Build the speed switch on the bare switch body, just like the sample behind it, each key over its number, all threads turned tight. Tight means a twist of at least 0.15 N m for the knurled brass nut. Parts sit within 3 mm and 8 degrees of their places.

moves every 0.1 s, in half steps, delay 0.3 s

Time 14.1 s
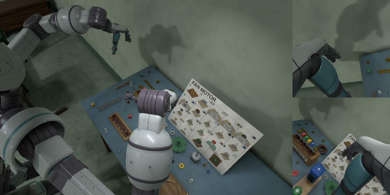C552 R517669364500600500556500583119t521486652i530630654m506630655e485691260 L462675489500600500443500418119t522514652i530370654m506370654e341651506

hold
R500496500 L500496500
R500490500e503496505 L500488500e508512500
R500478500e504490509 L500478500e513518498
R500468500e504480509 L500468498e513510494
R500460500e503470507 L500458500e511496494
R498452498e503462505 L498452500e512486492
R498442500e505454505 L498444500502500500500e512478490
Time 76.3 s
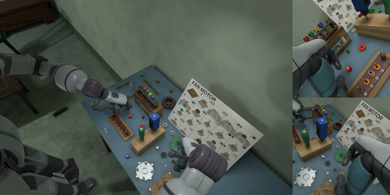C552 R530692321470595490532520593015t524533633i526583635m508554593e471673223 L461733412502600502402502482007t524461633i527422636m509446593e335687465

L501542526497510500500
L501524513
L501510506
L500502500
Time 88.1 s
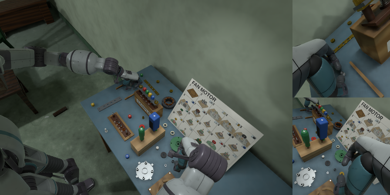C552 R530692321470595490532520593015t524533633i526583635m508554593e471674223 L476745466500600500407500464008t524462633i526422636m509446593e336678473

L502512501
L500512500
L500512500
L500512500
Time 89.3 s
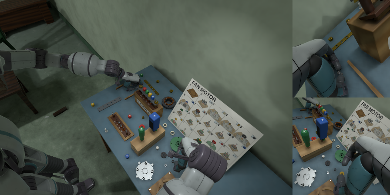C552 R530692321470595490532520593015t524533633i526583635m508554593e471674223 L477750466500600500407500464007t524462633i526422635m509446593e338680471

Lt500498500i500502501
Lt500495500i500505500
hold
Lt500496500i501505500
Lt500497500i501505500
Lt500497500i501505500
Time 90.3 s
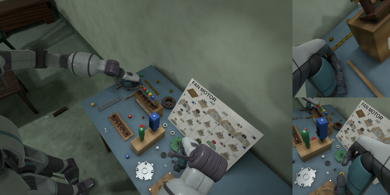C552 R530692321470595490532520593015t524533633i526583635m508554593e471674223 L477749466500600500407500464000t524457634i527429636m509446593e338680471

L498480499t500498500m500500497
L495464497m500500497
L491452489500498500500i500502499
L482446477500496500500
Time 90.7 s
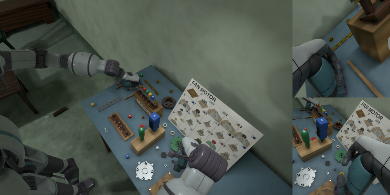C552 R530692321470595490532520593015t524533633i526583635m508554593e471674223 L477749466500600500407500464000t524457632i527429635m509446590e338679471

L469450458500494500500
L455458439501492498500
L445468422501490498500e462502495
L442478409501490498500
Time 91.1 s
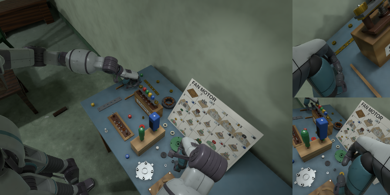C552 R530692321470595490532520593015t524533633i526583635m508554593e471674223 L475740464500600500407500463000t524457633i527429635m509446587e335677473

L445482404503490500500
L452490402502490501500
L460490398500488500500
L468492394501488498500
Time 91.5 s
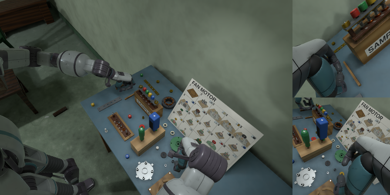C552 R530692321470595490532520593015t524533633i526583635m508554593e471674223 L465733450502600501410503457000t524457633i527429635m509446587e328678472

L475494391501488498500e519550457
L482500391503488500500e530556450
L487510395502490501500e535560444
L491526405502492501500e530560440
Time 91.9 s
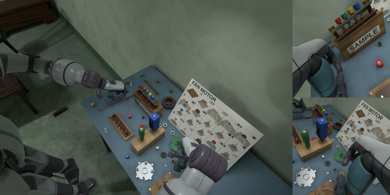C552 R530692321470595490532520593015t524533633i526583635m508554593e471674223 L456730430504600502414504450000t524457633i527429635m509446587e325685465

L496532423500492500500e521550446
L498532447501494498500e513534460
L499524470e507520476
L499514487e503508490
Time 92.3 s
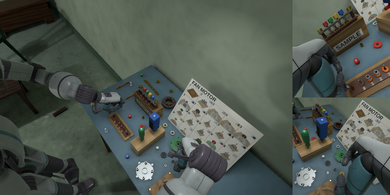C552 R530693321470595490532520593015t524533633i526583635m508554593e471674223 L452732409504600503418505444000t524457633i527429635m509446587e331696455

L500504497
hold
hold
hold
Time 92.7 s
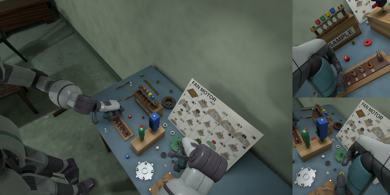C552 R530692321470595490532520593015t524533633i526583635m508554593e471674223 L452737402505600504419506441000t524457633i527429635m509446587e332701449

L501502498
L501504498
L501506498
L500508500
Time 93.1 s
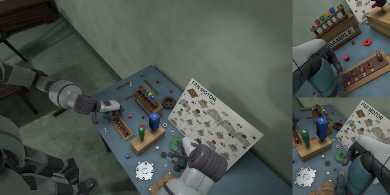C552 R530692321470595490532520593015t524533633i526583635m508554593e471674223 L452737402505600504419506442000t524457633i527429635m509446587e332701449

L500510500
L500512500
L500510500
L500510500
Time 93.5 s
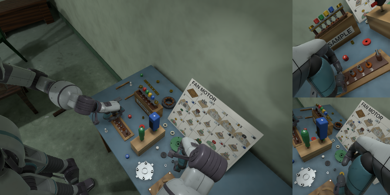C552 R530692321470595490532520593015t524533633i526583635m508554593e471674223 L452738402505600504419506442000t524457633i527429635m509446587e332702449

L500510500
L500512500
L500512500
L500512500
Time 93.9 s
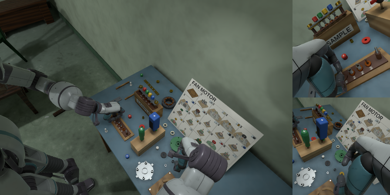C552 R530692321470595490532520593015t524533633i526583635m508554593e471674223 L452740402505600504419506442000t524457633i527429635m509446587e331702448

L500510500
L500510500
L500510500
L500512500
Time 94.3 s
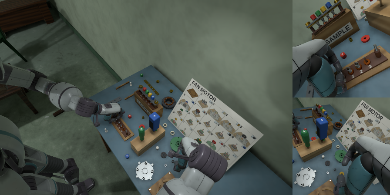C552 R530692321470595490532520593015t524533633i526583635m508554593e471674223 L452743402505600504419506442000t524457633i527429635m509446587e331702448

L500508500
hold
hold
R498512503503486500500t500502500i500498500
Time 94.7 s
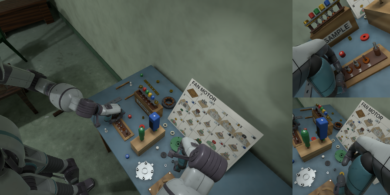C552 R530692321470595490532520593015t524533633i526583635m508554593e471674223 L452745402505600504419506442000t524457633i527429635m509446587e330703447

R495524507505474496500i500499500 Lt500499500i500501500
R495534511508466496500t500506498i500495498m500500497 L500494500t500501500i500499500
R495534511508464496500t499500500i500500501m501500500 L499484502
R493536513508462496500t500502499i501497499m500500499 L498466503t500502500i500499500e508490513
R493536510508462496500t500498501i500501501m500500502 L496452509499502502500i500498500
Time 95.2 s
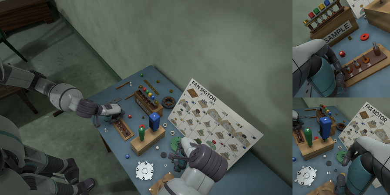C552 R530695321473596489521517596013t525535633i526582635m508554593e471675224 L452745402505600504419506442000t524457633i527429635m509446587e330703447

R493538510508462496500t500501500i500498500m500500501 L489442526496506502500t500504500i499496500
R493540510507462497500t500499501i499501501 L478438548492510504500t500504500i499494500m500500502
R492538511508462496500 L470438570491516506500t500503500m500500504
R492538511508462496500i500501500 L465444583490518507500m500500505e444408585
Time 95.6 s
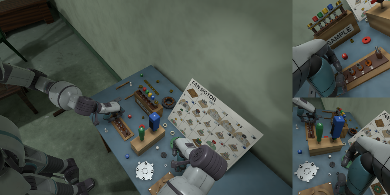C552 R529702323478597488499512599010t524536633i526580634m508554592e471677227 L452739403505600504419506442001t524458633i527428635m509446587e331701449

R493538510508462496500 L460452590488520506500e434394586
R496540509505462496500 L459454591487520505500m499500502e426384580
R494542508505464496500 L456460592485522507500
R493538510508464496500 L460456594487522505500m500500501
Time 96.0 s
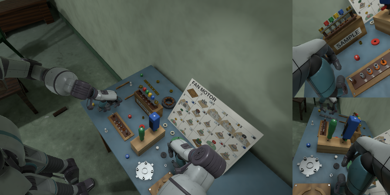C552 R527711326485598489469506595011t524536633i526581635m509554593e472680232 L445726417501600497413499451008t524462633i526422635m509446591e320683467

R493540510508462496500 L460458594487520505500
R493542510508462496500 L458460593485520507500
R494542508508462496500 L459460596487520508500
R494542508508462496500 L459460596487522508500
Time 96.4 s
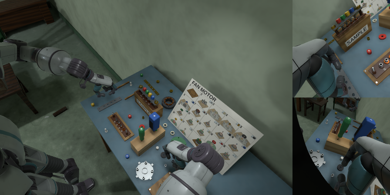C552 R527718327490599490449503586011t524536633i526581635m509554593e473681235 L438718432496599490407493464008t524462633i526422635m508446592e309665477

R494544508506462495500 L459464596485522507500
R493548510506464495500 L459468596487520505500
R494552508505464496500 L462472591487518505500
R494556508505466496500 L466476579488518506500
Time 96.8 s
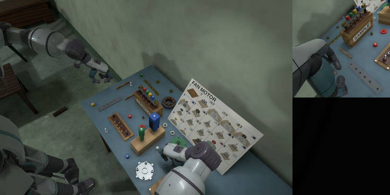C552 R526727329495600494428500569011t524536633i526581635m509554593e474683240 L429710450490598483403486479008t524462633i526422635m509446593e298643483

R497548508505472496500e510498514 L475484559492514504500
R497536505504480498500e513486502 L484488540495508504500
R500518500e512484497 L490494520
hold
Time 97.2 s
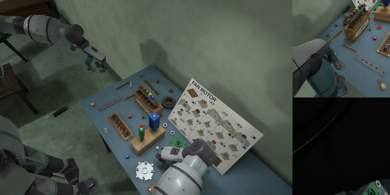C552 R525737331499600498413500549011t524536633i526581635m509554593e475685244 L421705467483596477402481494008t524462633i526422635m509446593e292630484

hold
hold
hold
R500502500t500501500
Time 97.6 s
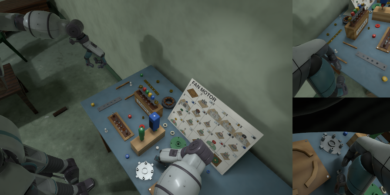C552 R524742332500600500409500541011t524536633i526581635m509554593e477683245 L419703473481595475402480498008t524462633i526422635m509446593e291628484

R498506503
R495508504
R494508505
R495508504
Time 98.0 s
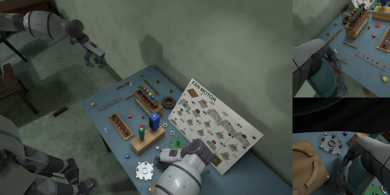C552 R524742332500600500409500541011t524536633i526581635m509554593e477683245 L419703473481595475402480497008t524462633i526422635m509446593e291628484

R495510507
R495510507
R495508507
R495508504
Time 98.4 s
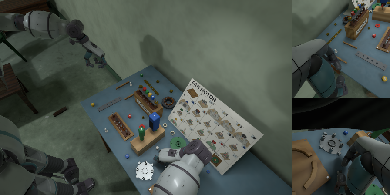C552 R523744333500600500409500541010t524537633i526581635m509554593e477684245 L419703473481595475402480497008t524462633i526422635m509446593e291628484

R495510504
R495510504
R495510504
R498510503
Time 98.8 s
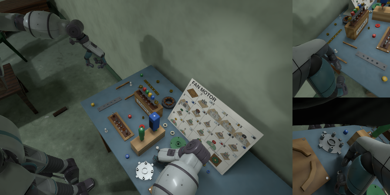C552 R522746334500600500409500541010t524537633i526581635m509554593e476685246 L419703473481595475402480497008t524462633i526422635m509446593e291628484

R499512502
R500512500
R498512499
R500510500
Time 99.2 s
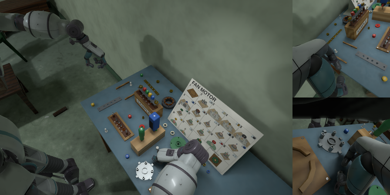C552 R521748335500600500409500541010t524537633i526581635m509554593e476686247 L419703473481595475402480497008t524462633i526422635m509446593e291628484

R500510500
R500500500i500500501
Ri500500501
Rt500502499i500498500m500500498
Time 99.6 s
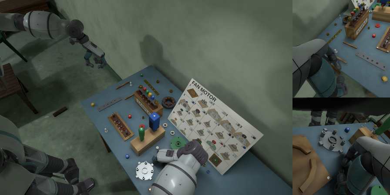C552 R521750335500600500409500541010t524537633i526580634m509554593e475686247 L419703473481595475402480497008t524462633i526422635m509446593e291628484

Rt500504498i500496499m500499496
hold
Rm500500496
Rt500497501i500503501m500501503
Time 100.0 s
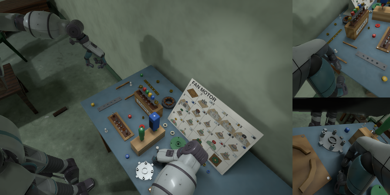C552 R521750335500600500409500541009t524537633i526579635m509554592e475686247 L419703473481595475402480497008t524462633i526422635m509446593e291628484

hold
Rt500498501i500501501
Rt500503501i500496501m500500502
R498500499t500505501
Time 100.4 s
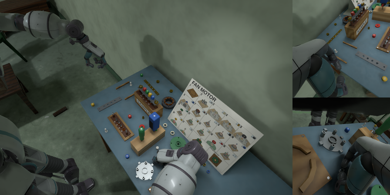C552 R521750335500600500409500541006t524539632i526578634m509554590e475686247 L419703473481595475402480497008t524462633i526422635m509446593e291628484

Rt500505500i500495500
Rt500504500i501495500
Ri501495500
Rt500503500i501495500
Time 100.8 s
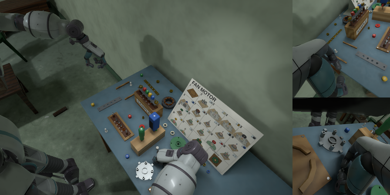C552 R521749335500600500409500541003t524541633i527575635m509554593e475686247 L419703473481595475402480497008t524462633i526422635m509446593e291628484

Rt500499500i500500499
Rt500500499i500500499m500500497
hold
Rt500502499i500498500m500500496
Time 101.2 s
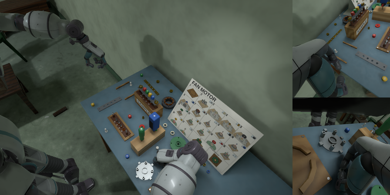C552 R521749334500600500409500541000t524543634i527571636m509554593e475686247 L419703473481595475402480497008t524462633i526422635m509446593e291628484

R498494499m500500497
R498486499m500500497
R497472498500502500500
R492460497500504500500
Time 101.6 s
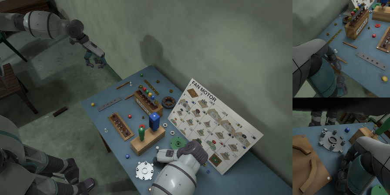C552 R521750334500600500409500541000t524543633i527571635m509554589e475686247 L419703473481595475402480497008t524462633i526422635m509446593e291628484

R479450495500512500500
R461448492502520501500
R448458487502530501500
R437470485503536502500
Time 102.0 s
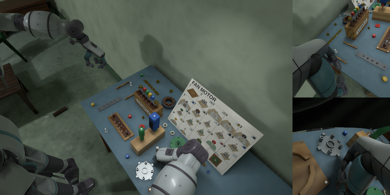C552 R520743334500600500410500543000t524543633i527571635m509554587e475685244 L419703473481595475402480497008t524462633i526422635m509446593e291628484

R433482484503538502500
R432486486503540502500
R432492488503540500500
R430494487504540501500
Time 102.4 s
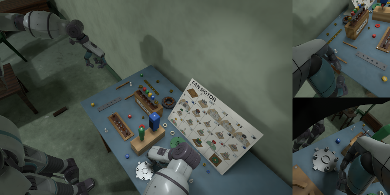C552 R509735332500600500421500561000t524543633i527571635m509554587e469683233 L419703473481595475402480497008t524462633i526422635m509446593e291628484

R430494492503538502500
R431494493503538502500
R431496500503540500500e433498450
R432496503503540500500
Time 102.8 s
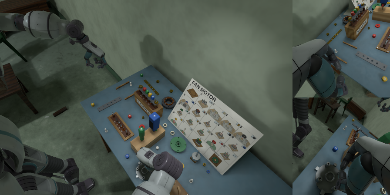C552 R496733329501600501441499580000t524543633i527571635m509554587e458682218 L419703473481595475402480497008t524462633i526422635m509446593e291628484

R433494511504540501500
R437494516504538501500
R440496526502538501500
R447496533502538501500e433542508
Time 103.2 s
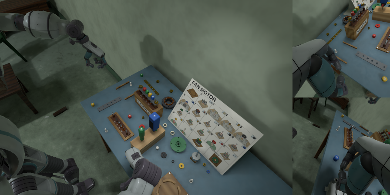C552 R482732329501600502465499594000t524543633i527571635m509554587e445681207 L419703473481595475402480497008t524462633i526422635m509446593e291628484

R454494543503538500500e430558526
R460494550503538500500
R466494557501540498500
R476494561501540498500
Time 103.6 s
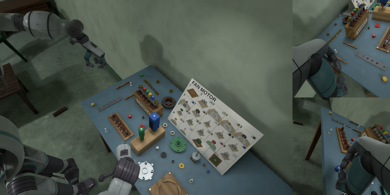C552 R470732335501600503491497600000t524543633i527571635m509554587e432686205 L419703473481595475402480497008t524462633i526422635m509446593e291628484

R483494564501538498500
R488494568503538500500
R494494570503538500500
R497496569501540498500
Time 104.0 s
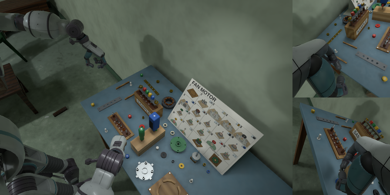C552 R464731347502600503519496598000t524543633i527571635m509554587e419700216 L419703473481595475402480497008t524462633i526422635m509446593e291628485

R502496570501540498500
R504498570501538498500
R504504570500538500500
R504508570500538500500e453532607
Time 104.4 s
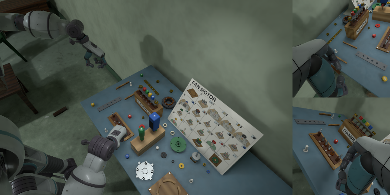C552 R463730360503600504545495589000t524543633i527571635m509554587e407714235 L419703473481595475402480497008t524462633i526422635m509446593e291628485

R506516568501538498500e483520582
R507526566500536497500e516510556
R506530553500530497500e536506533
R506524539501520498500e540502516
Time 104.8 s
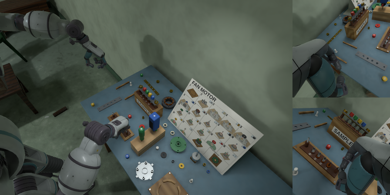C552 R464731374503600504567495574000t524543633i527571635m509554587e397722258 L419703473481595475402480497008t524462633i526422635m509446593e291628484

R502520518500510500500e528500503
R501506508e514498500
Re504498498
hold
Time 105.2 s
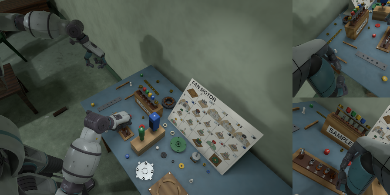C552 R466736384505600503580494560000t524543633i527571635m509554587e402724266 L419703473481595475402479498008t524462633i526422635m509446593e291628484

R498502499500500500500
R500502500
hold
R497506500
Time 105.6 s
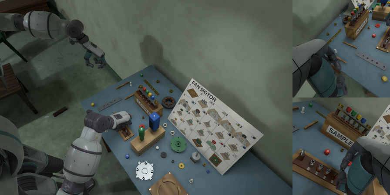C552 R466736384505600503580494559000t524543633i527571635m509554587e404724266 L419703473481595475402480497008t524462633i526422635m509446593e291628484

R497508500
R498512499
R500512500
R500512500
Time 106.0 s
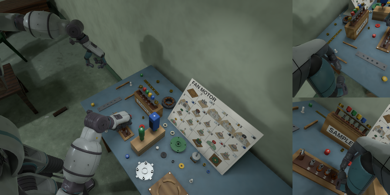C552 R465737384505600503580494559000t524543633i527571635m509554587e403724266 L419703473481595475402480497008t524462633i526422635m509446593e291628484

R500510500
R500512500
R500512500
R500512500
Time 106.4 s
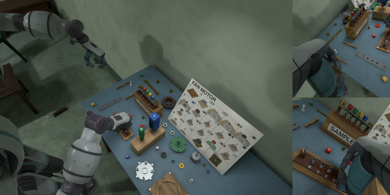C552 R465740384505600503580494559000t524543633i527571635m509554587e402724266 L419703473481595475402480497008t524462633i526422635m509446593e291628484

R500510500
R500512500
R500512500
R500512500
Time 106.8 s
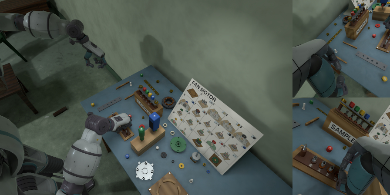C552 R465742384505600503580494559000t524543633i527571635m509554587e402723265 L419703473481595475402480497008t524462633i526422635m509446593e291628484

R500510500
R500512500
R500512500
R500512500
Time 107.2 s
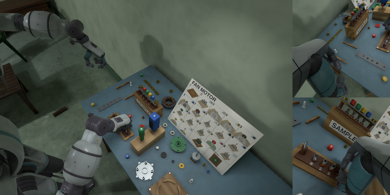C552 R465744384505600503580494559000t524543633i527571635m509554587e401723264 L419703473481595475402480497008t524462633i526422635m509446593e291628484

hold
hold
R500500500
hold
